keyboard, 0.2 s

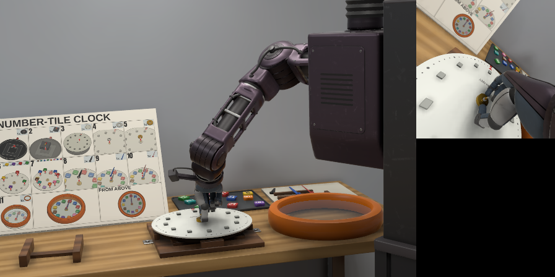R -30 457 1532, 0 100 -1, -7 1 100, 10, tips 14 23 91, 15 55 92, 6 36 63, -9 33 56, -18 33 50. Base. Camera 1276, -1 17 99, 100 4 0

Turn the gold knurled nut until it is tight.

> d1 e22 x4 thumb 0 2 -2 index 1 -6 -2 middle 0 0 -1 ring 0 0 -2
